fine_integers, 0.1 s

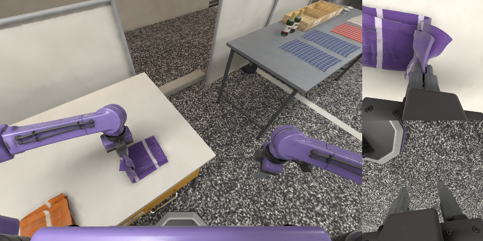R 324 -297 931, 0 0 -100, 95 -31 -1, 51. L 387 238 934, -9 13 -99, -54 83 15, 7. Base. Head 0 54. Camera 123 0 1523, 58 0 -81, 0 -100 0
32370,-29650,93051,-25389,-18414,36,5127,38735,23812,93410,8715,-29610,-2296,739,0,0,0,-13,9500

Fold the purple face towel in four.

32578,-29352,93042,-25324,-18503,38,5127,38304,24558,93399,8994,-29528,-2288,517,0,0,-73,-29,9495
